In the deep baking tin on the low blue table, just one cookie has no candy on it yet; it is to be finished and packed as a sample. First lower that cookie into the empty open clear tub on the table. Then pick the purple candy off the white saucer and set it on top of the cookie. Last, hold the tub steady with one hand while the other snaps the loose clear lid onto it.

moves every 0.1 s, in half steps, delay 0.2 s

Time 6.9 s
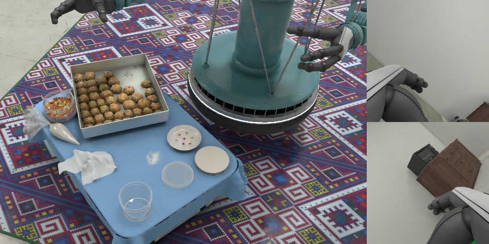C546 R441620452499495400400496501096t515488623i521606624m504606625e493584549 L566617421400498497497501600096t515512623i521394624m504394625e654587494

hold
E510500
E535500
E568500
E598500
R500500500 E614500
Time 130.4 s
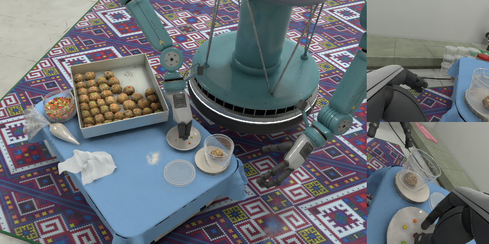C546 R505708437500600498519498402003t515534625i516559625m506544574e465607495 L560706408427565519525500597096t515512623i521394624m504394625e623613445

R500504500
R500504500
hold
hold
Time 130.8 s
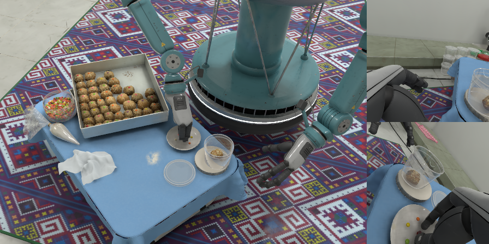C546 R505709437500600498519498402003t515534625i516559625m506544574e466607495 L561706408427565519524500597096t515512623i521394624m504394625e622613445

hold
hold
hold
R502502499499500498500
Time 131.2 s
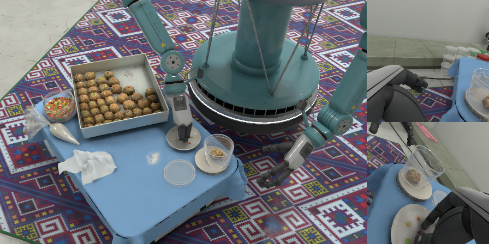C546 R505709437500600498519498402003t515534625i516559625m506544574e466607495 L560706408427565519525500597096t515512623i521394624m504394625e622613445

hold
R501500502
hold
hold
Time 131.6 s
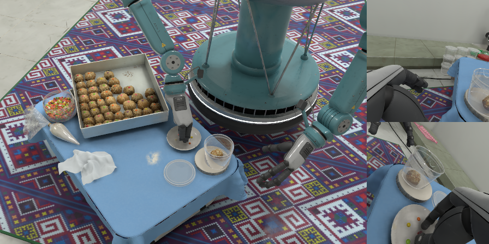C546 R505709437501600497519497402003t515534625i516559625m506544574e466607495 L561706408427565519525500597096t515512623i521394624m504394625e622613445

hold
hold
Rt500503500
Rt500504500i500497501
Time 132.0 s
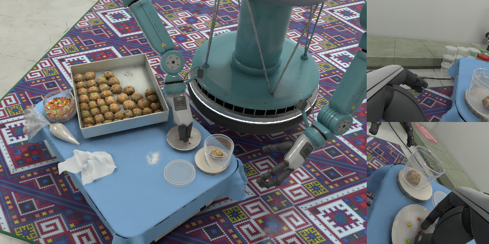C546 R505709437501600497519497402003t515534625i516559625m506544574e466607495 L560706408427565519525500597096t515512623i521394624m504394625e622613445

hold
Ri499500500
Ri500498500
hold
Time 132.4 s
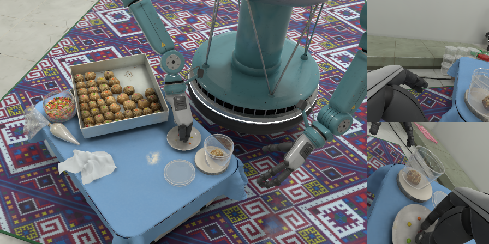C546 R505709437501600497519497402000t515537625i516557626m506544574e466607495 L560706408427565519524500597096t515512623i521394624m504394625e622613445

Ri500498500
hold
Rt500501499
hold
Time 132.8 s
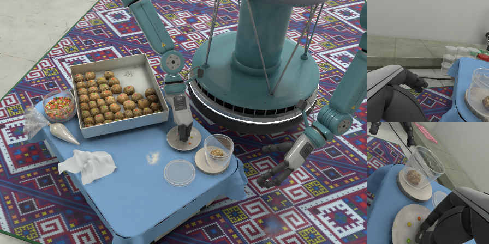C546 R505709437501600497519497402000t515537625i516557626m506544574e466607495 L560706408427565519524500597096t515512623i521394624m504394625e622613445

hold
Rt500501500i500499499
hold
Rt500502500
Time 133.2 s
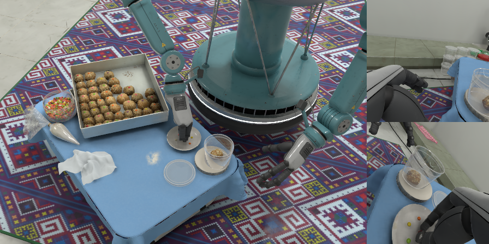C546 R505709437501600497519497402000t515537624i516557626m506544574e466607495 L560706408427565519525500597096t515512623i521394624m504394625e622613445

hold
Rt500500501
Rt500499500
hold
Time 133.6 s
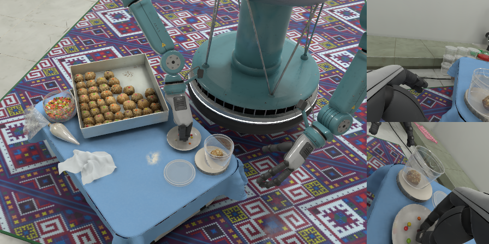C546 R505709437501600497519497402000t515539624i516555625m506544574e466607495 L560706408427565519524500597096t515512623i521394624m504394625e622613445

hold
hold
R502500499
R503500500501500502500
R504500499
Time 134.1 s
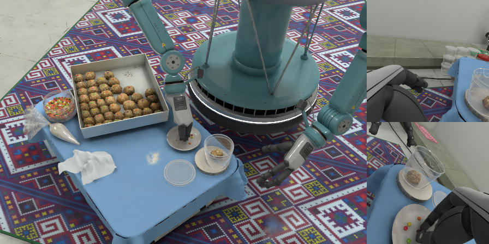C546 R505709437501600497519497402000t515538624i516555625m506544574e466607495 L560706408427565519525500597096t515512623i521394624m504394625e622613445

R506498498
R503500498
R502500496
R501500494
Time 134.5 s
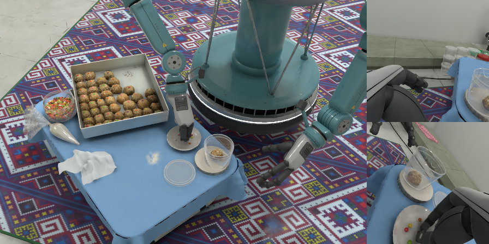C546 R506709437500600498519498402000t515538624i516555625m506544574e467607495 L560706408427565519525500597096t515512623i521394624m504394625e622613445

R499500496
R499498498
R499494498
R497488500
